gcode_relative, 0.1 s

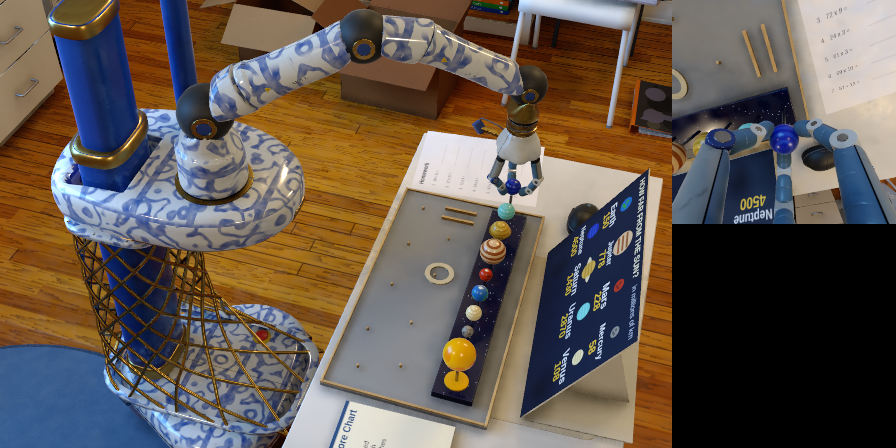R 657 194 121, -1 1 -100, 73 68 0, 27, tips 0 -21 146, 18 10 147, -19 11 146. Camera 782 -1259 1378, -24 68 -69, 95 31 -3

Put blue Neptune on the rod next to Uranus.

G91 G1 X0.0 Y0.0 Z-2.0 A0.0 B0.0 C0.0 S11.6
